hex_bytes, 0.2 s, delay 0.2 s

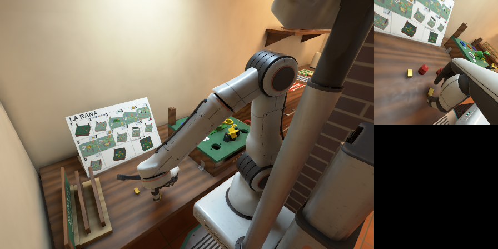R -84 660 526, 0 100 0, 7 0 100, 26, tips 21 33 177, 21 100 178, 9 62 106, -14 57 94, -31 56 84. Base. Camera 705, 3 52 85, 100 -5 0

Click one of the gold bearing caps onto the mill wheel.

7FE7FF86C800800800CDE800800800800800800800800800800800800800800800800800800
